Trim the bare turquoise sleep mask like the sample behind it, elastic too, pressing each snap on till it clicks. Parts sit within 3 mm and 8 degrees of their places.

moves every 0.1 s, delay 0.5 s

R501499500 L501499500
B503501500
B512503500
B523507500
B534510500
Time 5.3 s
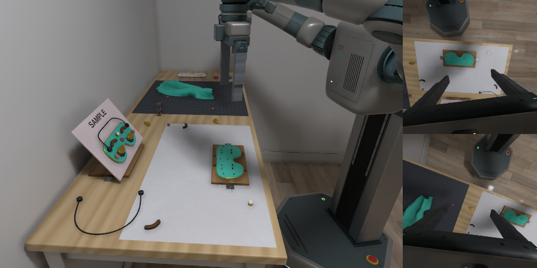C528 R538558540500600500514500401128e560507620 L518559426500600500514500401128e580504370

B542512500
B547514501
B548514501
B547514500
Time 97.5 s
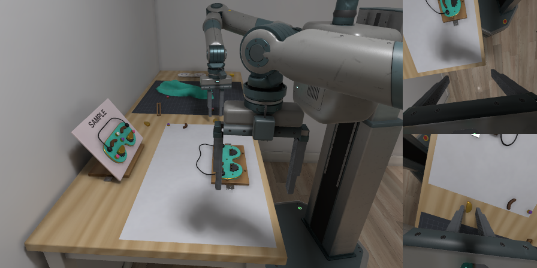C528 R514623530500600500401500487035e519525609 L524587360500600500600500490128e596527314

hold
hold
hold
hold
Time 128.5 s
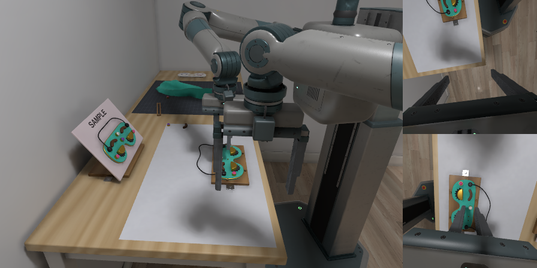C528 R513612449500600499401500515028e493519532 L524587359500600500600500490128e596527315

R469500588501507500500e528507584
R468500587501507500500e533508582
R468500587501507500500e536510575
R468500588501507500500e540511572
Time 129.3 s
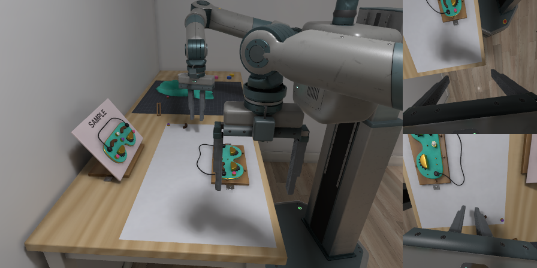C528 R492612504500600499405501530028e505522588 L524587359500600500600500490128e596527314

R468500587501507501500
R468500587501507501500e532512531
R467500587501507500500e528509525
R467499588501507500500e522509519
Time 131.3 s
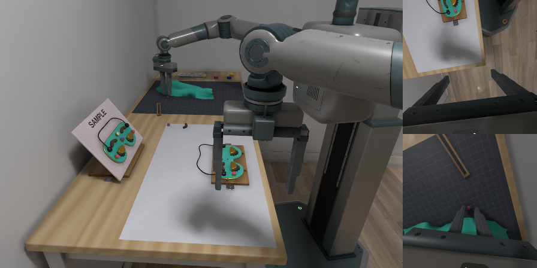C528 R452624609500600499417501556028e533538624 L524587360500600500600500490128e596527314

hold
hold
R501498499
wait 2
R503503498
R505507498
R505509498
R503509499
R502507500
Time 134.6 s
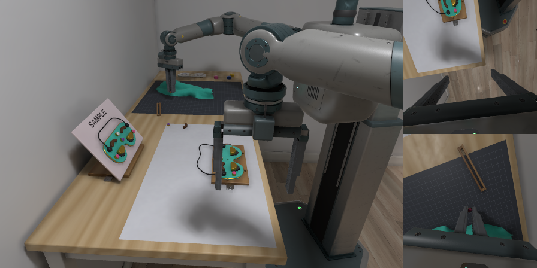C528 R463614588500600500413500549013e538533627 L524587360500600500600500490128e596527314

R543500421499492499500e467488471
R542499421499492499500e462487464
R543499421499491499500e459485458
R543500421499491499500e456486450
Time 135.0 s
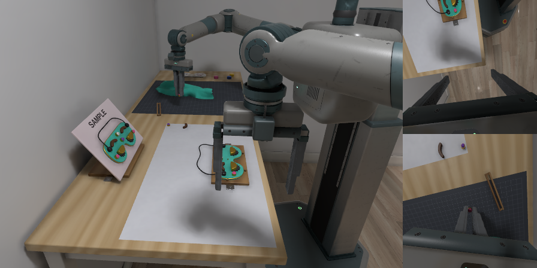C528 R476612563500600501409499542013e534530623 L524587360500600500600500490128e596527314

R543500420499491499500e454487443
R543500421499492499500e454488436
R543499421499492500500e455489429
R543500421499492500500e457490423
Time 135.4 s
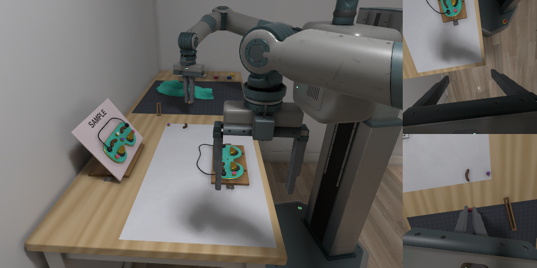C528 R488611538500600501406500533013e523526613 L524587360500600500600500490128e596527314

R542499421499492500500e461490416
R542500421499492499500e465493411
R542500422499491499500e471496409
R542503424499492499500e477499408
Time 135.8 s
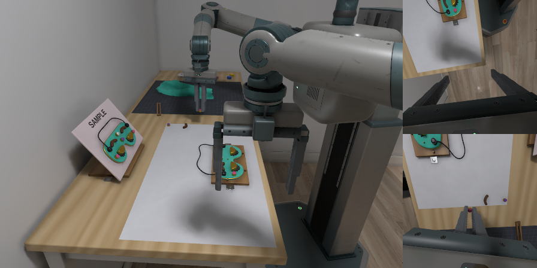C528 R501611513500600501403500525013e509521594 L524587359500600500600500490128e596527315

R540507429499492500500e483504412
R533514442499494500500e488510427
R524519457499495500500e492515445
R515519475e495515466
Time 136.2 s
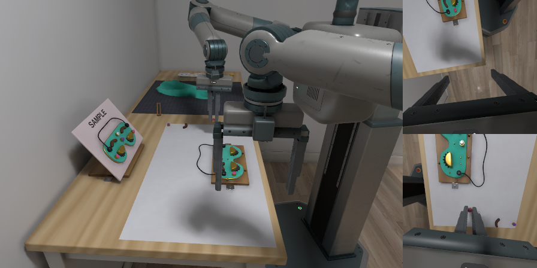C528 R514611488500600501401500516013e497518566 L524587359500600500600500490128e596527314

R507516489
R503510497
R501506500
hold
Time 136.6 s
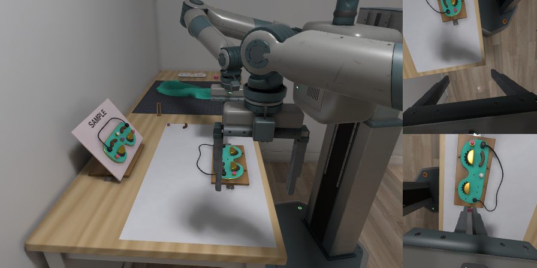C528 R525615468500600501400500508013e492520541 L524587359500600500600500490128e596527315

hold
R501500501
hold
hold
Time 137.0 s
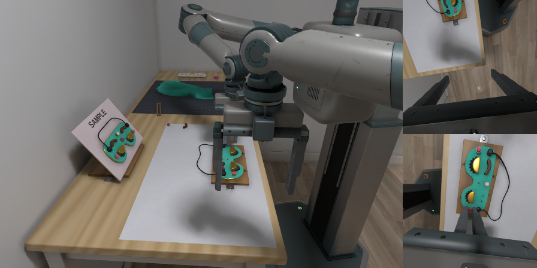C528 R526619465500600500400500507013e491523536 L524587359500600500600500490128e596527315

hold
hold
R501500502
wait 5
R500500501
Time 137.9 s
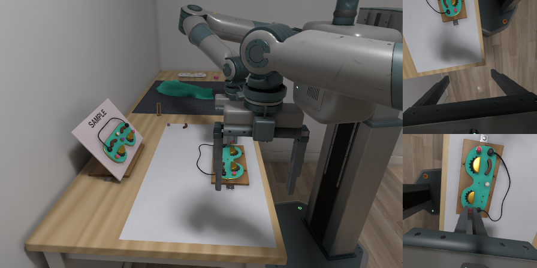C528 R526620465500600500400500507013e491523536 L524587359500600500600500490128e596527315

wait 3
R502503501
R502506502
R502508502
R502507502
R501506501
R501505501
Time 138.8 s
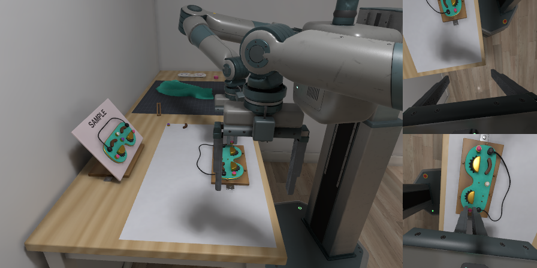C528 R526620465500600500400500507013e491524536 L524587359500600500600500490128e596527315

R501506501
R501507501
R501508501
R501510501
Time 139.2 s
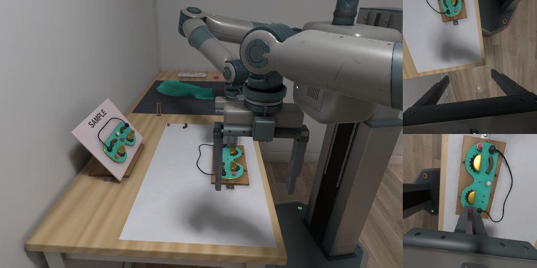C528 R527623465500600500400500507013e491526536 L524587359500600500600500490128e596527315

R501510501
hold
hold
hold
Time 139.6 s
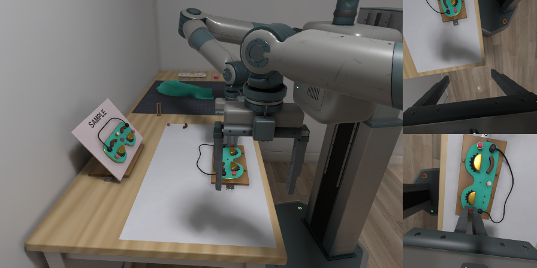C528 R527624465500600500400500507013e491527536 L524587359500600500600500490128e596527315

hold
R501504501
R501500501500500500510
R501499501500500500507
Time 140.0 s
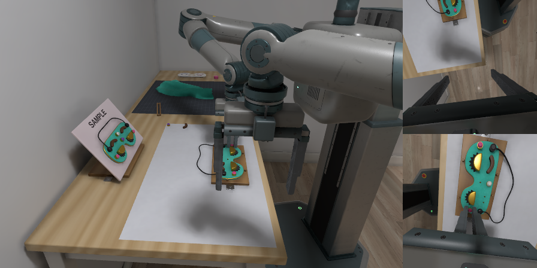C528 R527624465500600500400500507013e491527536 L524587359500600500600500490128e596527315

R501496501
R502490501
R500484502
R494478506499499500500e503484514
R485476513499497500508e504483525
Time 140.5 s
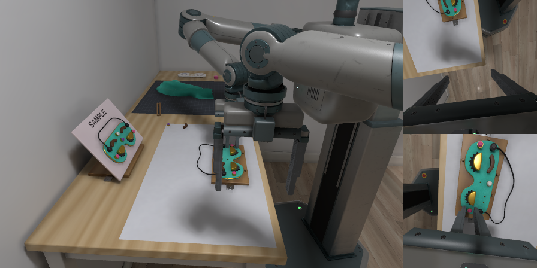C528 R526625465500600500400500507023e491527536 L524587359500600500600500490128e596527315

R472480526500493500500e505485541
R459486537500490500500
R449493546500488500500
R443497551500486500500
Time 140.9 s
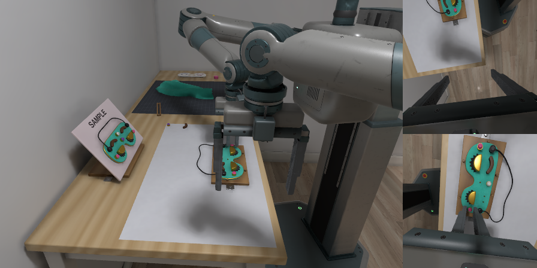C528 R526621465500600500400500507020e491524537 L524587359500600500600500490128e596527314

R440499553500486500500
R439499554500485500500e515508559
R439499554500485500500e516508553
R439500555500485501500e517507548
